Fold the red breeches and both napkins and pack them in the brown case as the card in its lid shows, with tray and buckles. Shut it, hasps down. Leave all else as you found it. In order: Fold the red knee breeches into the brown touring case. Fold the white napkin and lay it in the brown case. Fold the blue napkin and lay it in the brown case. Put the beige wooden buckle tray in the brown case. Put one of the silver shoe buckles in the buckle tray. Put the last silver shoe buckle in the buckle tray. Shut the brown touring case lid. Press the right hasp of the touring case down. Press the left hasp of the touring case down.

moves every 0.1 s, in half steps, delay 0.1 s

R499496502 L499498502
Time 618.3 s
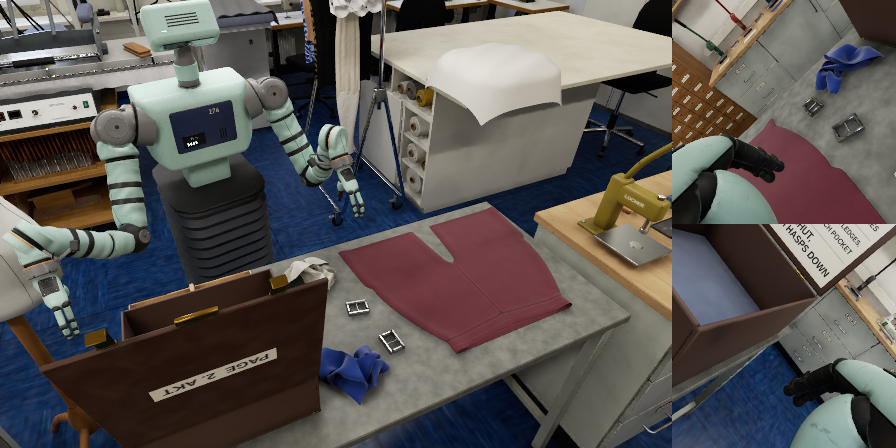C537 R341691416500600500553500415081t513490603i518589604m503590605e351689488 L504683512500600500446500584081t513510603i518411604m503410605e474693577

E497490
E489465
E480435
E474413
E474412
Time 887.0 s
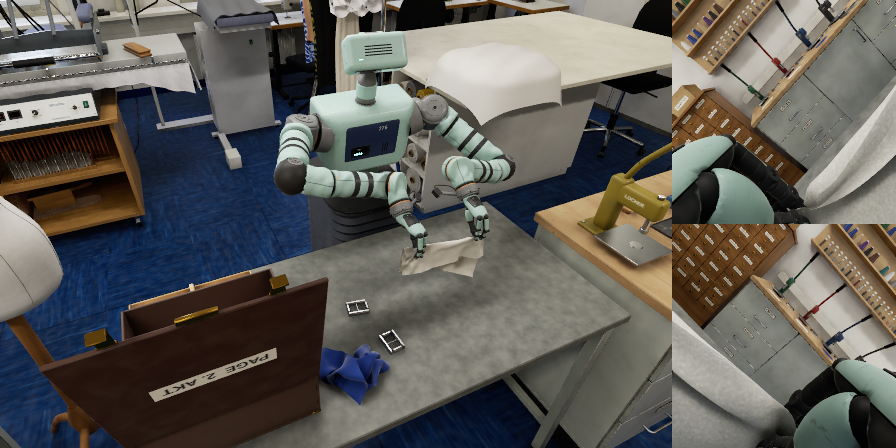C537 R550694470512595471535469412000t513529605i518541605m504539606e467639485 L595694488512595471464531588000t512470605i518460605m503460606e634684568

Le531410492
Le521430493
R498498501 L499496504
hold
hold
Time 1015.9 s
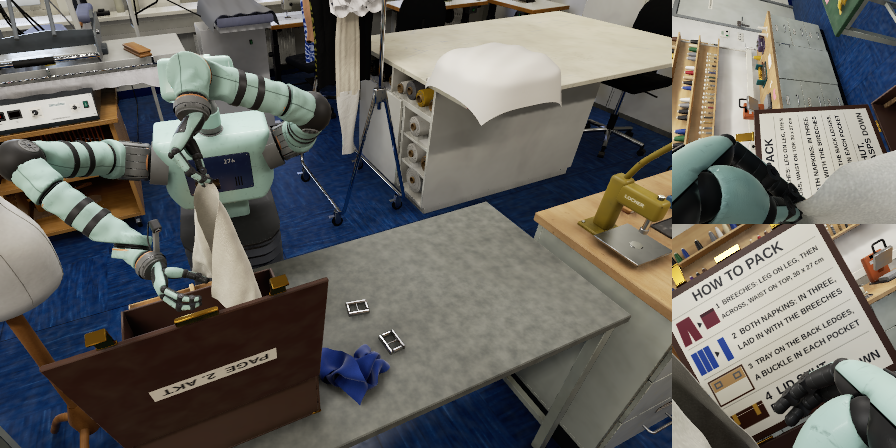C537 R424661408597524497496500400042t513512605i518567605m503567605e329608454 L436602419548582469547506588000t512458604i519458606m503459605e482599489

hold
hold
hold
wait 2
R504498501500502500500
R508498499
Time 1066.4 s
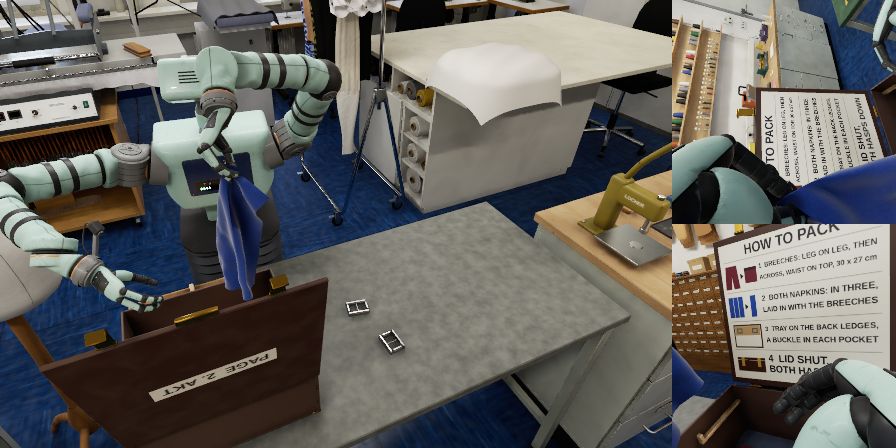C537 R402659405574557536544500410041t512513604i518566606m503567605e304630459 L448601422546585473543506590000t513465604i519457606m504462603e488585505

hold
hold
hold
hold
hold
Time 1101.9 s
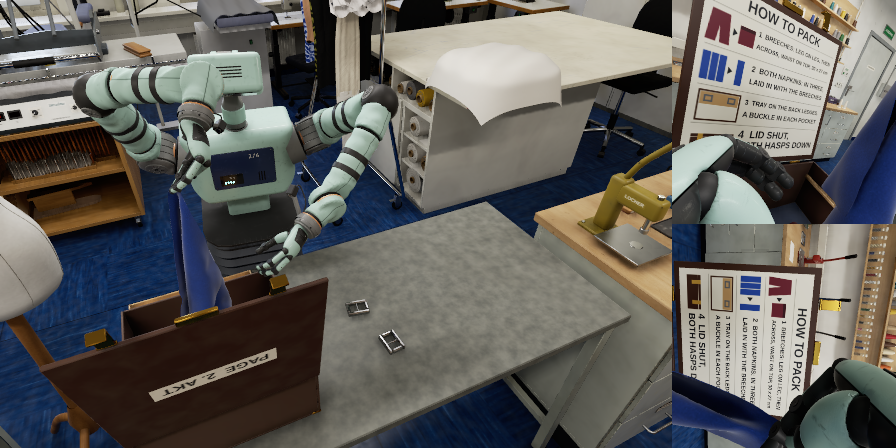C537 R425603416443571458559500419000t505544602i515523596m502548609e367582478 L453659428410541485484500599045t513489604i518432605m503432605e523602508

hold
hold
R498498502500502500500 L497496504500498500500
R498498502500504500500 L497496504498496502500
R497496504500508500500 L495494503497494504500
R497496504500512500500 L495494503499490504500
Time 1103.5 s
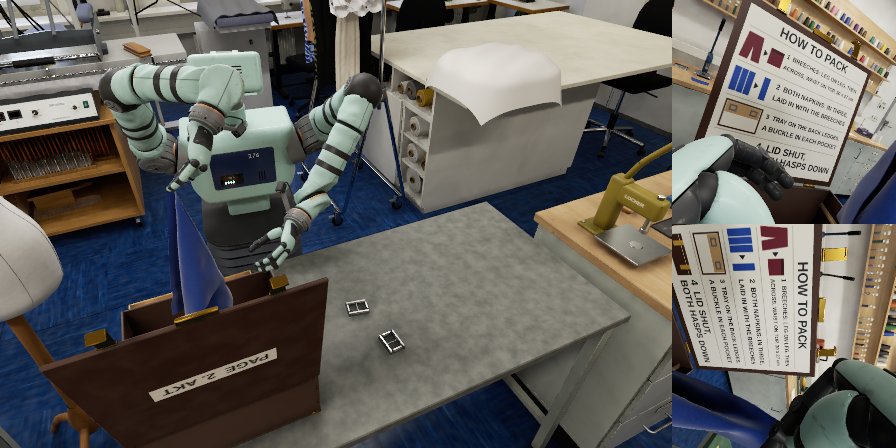C537 R423603417432571480529500404000t505544602i515523596m502548609e381581482 L451657429413532462460502592045t513489604i518432605m503432605e511594507

R498498502500516500500 L493494503497488504500
R495496503500518502500 L493494503497486506500
R497496504498518502500 L493494505497486506500
R497498504498518500500 L493494505497488504500
R495498503500518500500 L491496505497488504500
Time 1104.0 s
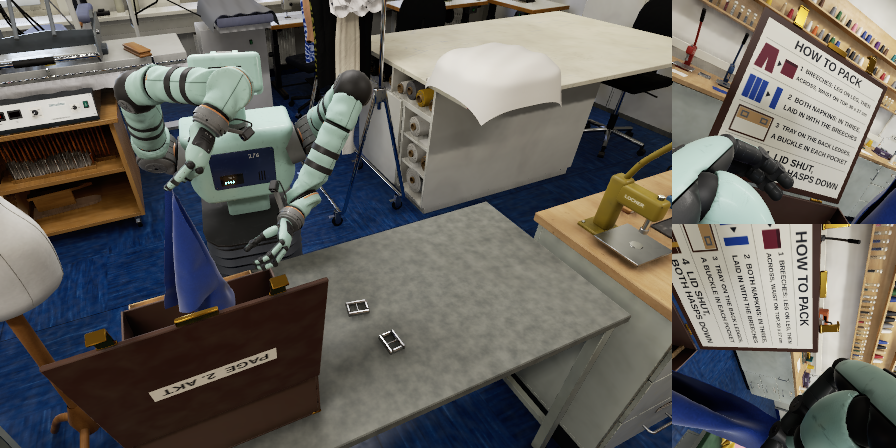C537 R423603417430570491513500401000t505544601i515523596m502548609e388583483 L449656429417527450449502586045t513489604i518432605m503432605e505592505

R495498503500516500500e524518488 L493494503497488506500
R497498504500516500500 L493494503497488506500e488504490
R496498501500518500500 L491494503497488506500e491504490
R495496503500518500500 L493494503497488504500e492508488
R497496504500516502500 L493496505497486504500
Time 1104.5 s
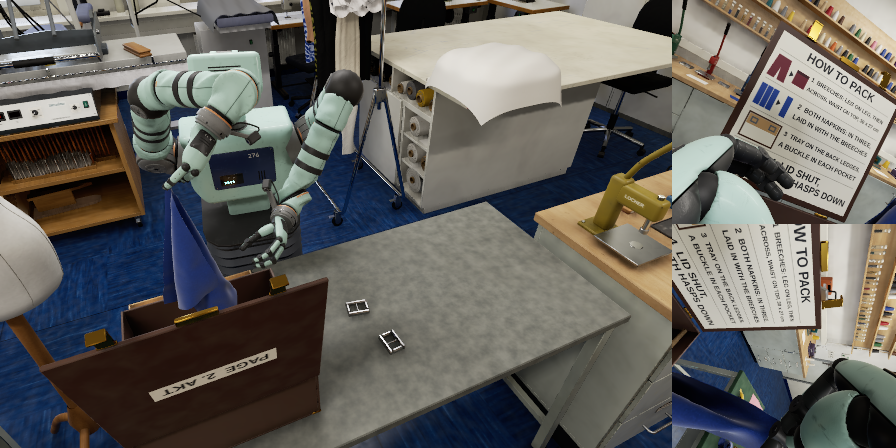C537 R422603418429571503496501400000t505544601i515523596m502548609e395586482 L448655429423522441439501579045t513489604i518432605m503432605e500591504

R497496504498516502500 L493494505497488504500e494510489
R495500503498514500500 L495496503497490504500
R497498504500510500500 L498496502
R497496504500506500500e512518488 L496496501500496502500e499506494
Re504514488 Le501506494
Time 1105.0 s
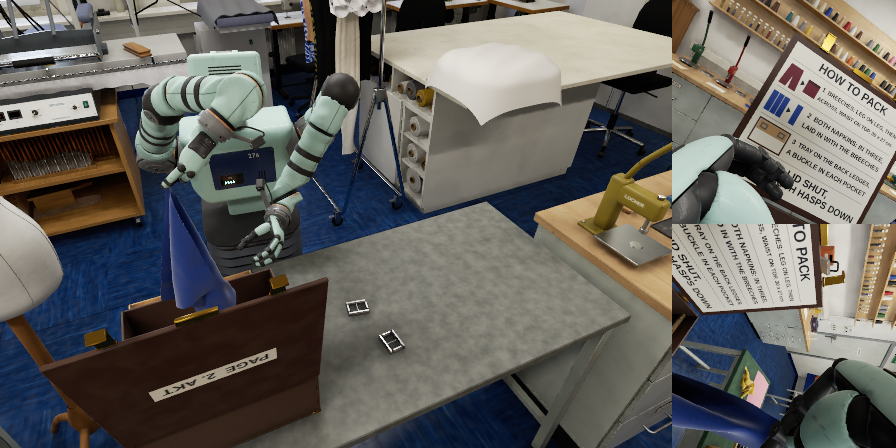C537 R422603418430571513482500402000t505544601i515523596m502548609e401590481 L447655429428518433432501573045t513489604i518432605m503432605e498592502

hold
hold
hold
hold
hold
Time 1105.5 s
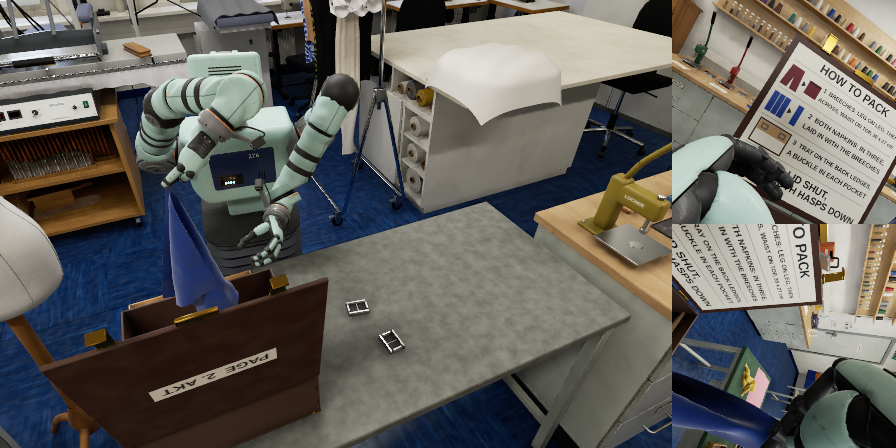C537 R422602418430571513481500402000t505544601i515523596m502548609e401591480 L447655429429518432431500572045t513489604i518432605m503432605e498592502

hold
R497500504
hold
hold
hold
hold
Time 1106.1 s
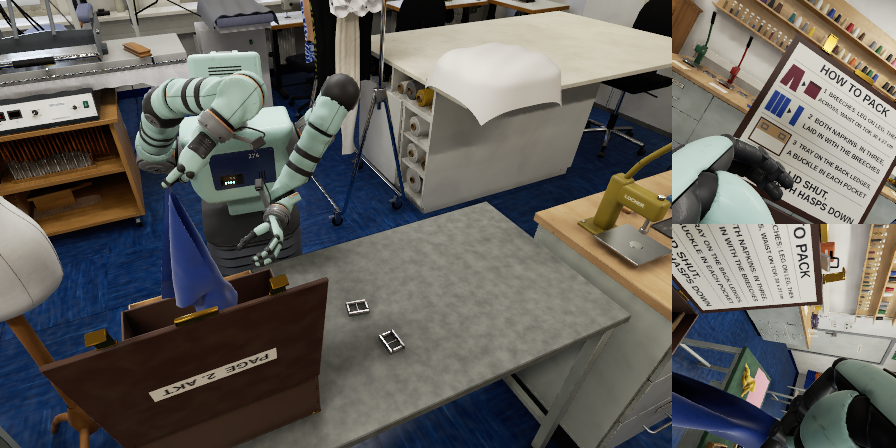C537 R422603418430571513481500402000t505544601i515523596m502548609e401591480 L447655429429518432431500572045t513489604i518432605m503432605e498592502

hold
hold
hold
hold
L494500499t500497500i500503500m500503500e506512491
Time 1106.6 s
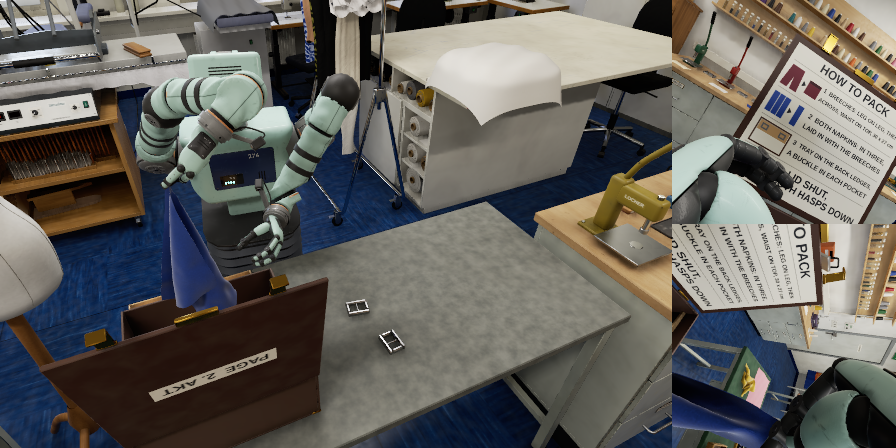C537 R422603418430571513481500402000t505544601i515523596m502548609e401591480 L447655429429518432431500572045t513489604i518432605m503432605e498592502

L489506492498502502500t500495500m500501500e509524481
R497498504 L486512486497502504500t501483498i500510499m500505499e514536474
L483512481497504504500t500499500i500500501m500501500e517544472
L481510479497504504500t501488498i500508499m500506499e516544474
R497496504 L479510480t500506501i500498501m500501501e504536476
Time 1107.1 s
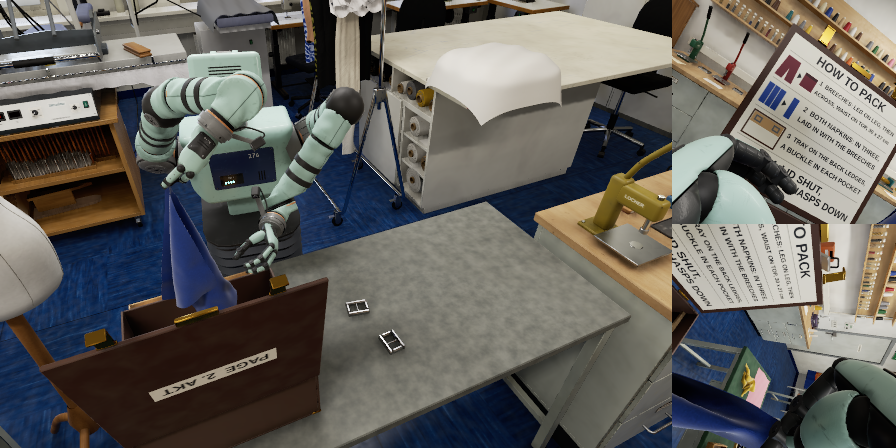C537 R422603418430571513481500402000t505544601i515523596m502548609e401590480 L444657424427515433432500574031t513481604i518438605m503436605e501599497

L479506480498502502500e491524480
L477504482
L480502487i500498500
L486500489
hold
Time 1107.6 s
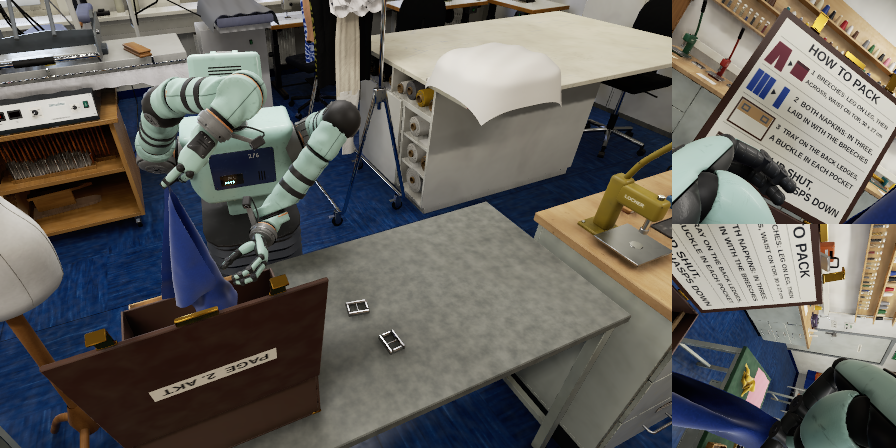C537 R422603418431571513481500402000t505544601i515523596m502548609e401590480 L438660419426514434433500574036t513485605i518437606m503437606e499605492

hold
hold
hold
L494496499
L490496498
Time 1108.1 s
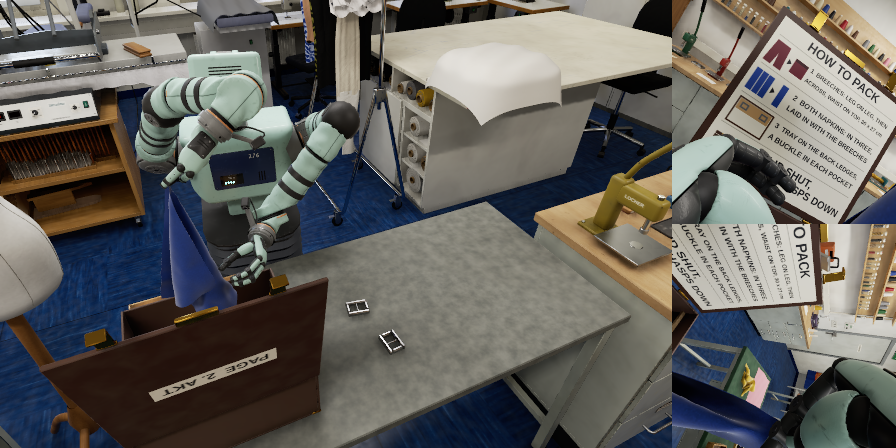C537 R422603418430571513481500402000t505544601i515523596m502548609e401590480 L438660418426513434433500574036t513485605i518436605m503437606e498605492

L490498498
L488498498500500498500
L488496498e501510494
L490496498e512520492
hold
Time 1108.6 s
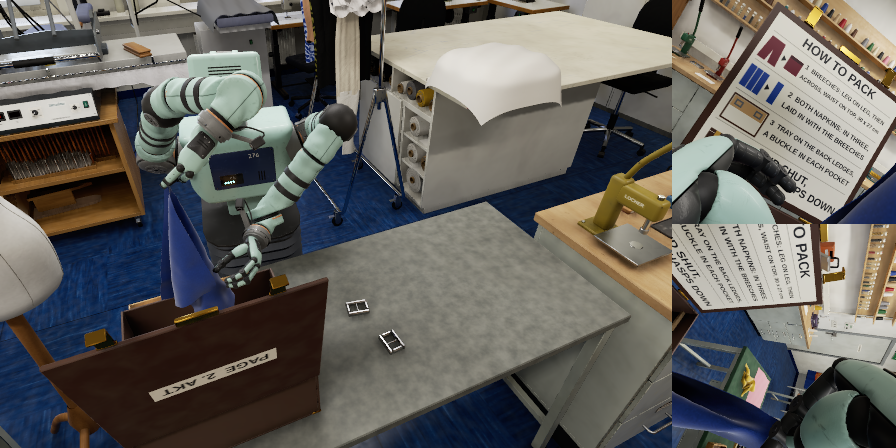C537 R422603418430571513481500402000t505544601i515523596m502548609e401590480 L435660417426514434433500574036t513485605i518436605m503437606e497606491

hold
hold
hold
hold
hold
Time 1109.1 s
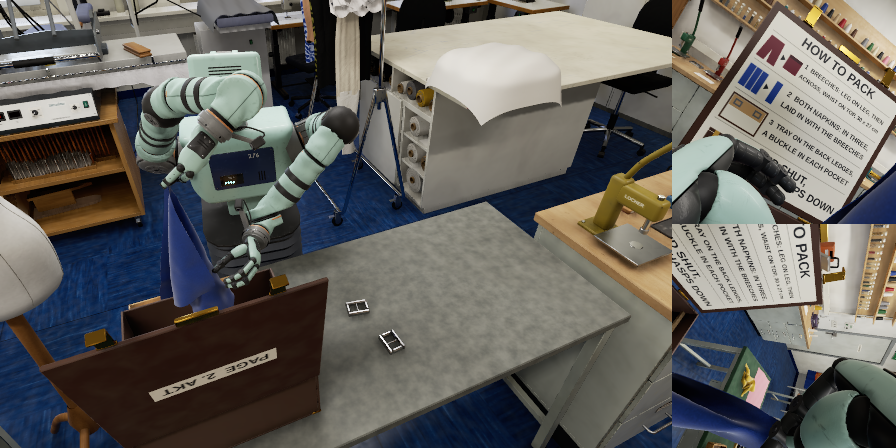C537 R422603418430571513481500402000t505544601i515523596m502548609e401590480 L435660417426514434433500574036t513485605i518436605m503437606e498608490

hold
hold
hold
hold
hold
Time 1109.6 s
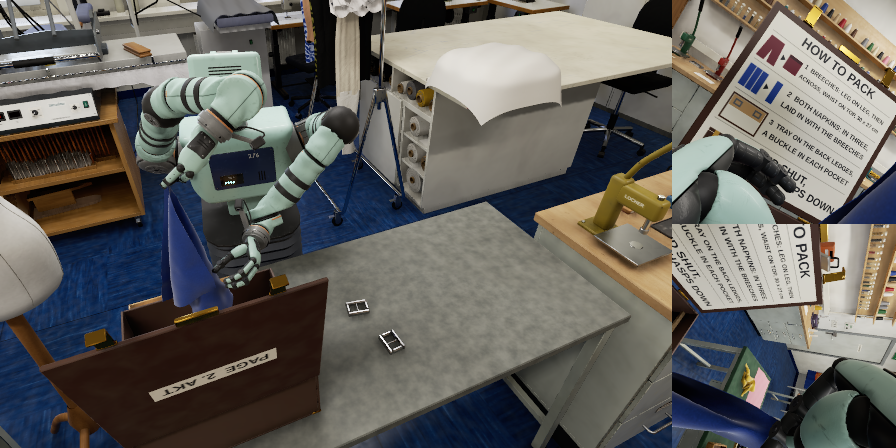C537 R422603418430571513481500402000t505544601i515523596m502548609e401590480 L435660417426514434433500574036t513485605i518436605m503437606e498608490

hold
hold
hold
hold
hold
hold
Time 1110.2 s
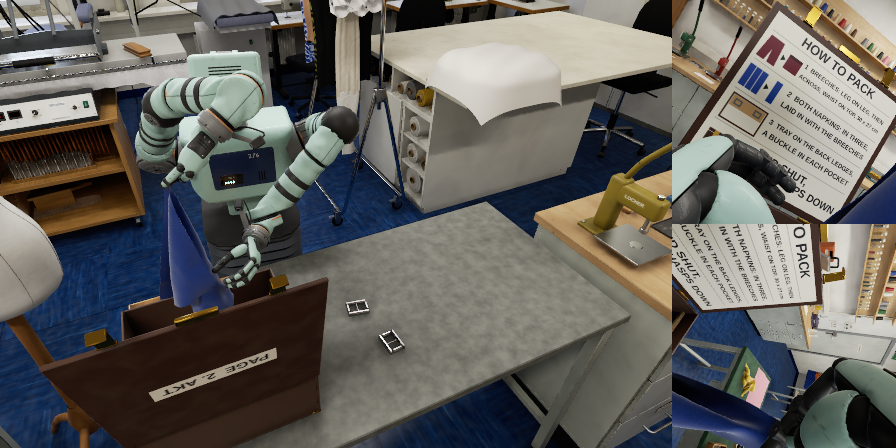C537 R422603418430571513481500402000t505544601i515523596m502548609e401590480 L435660417426514434433500574036t513485605i518436605m503437606e498608490

hold
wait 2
L496496501e509514495
L492498499e513522492
L489498494e516532488
L487498494e518538487
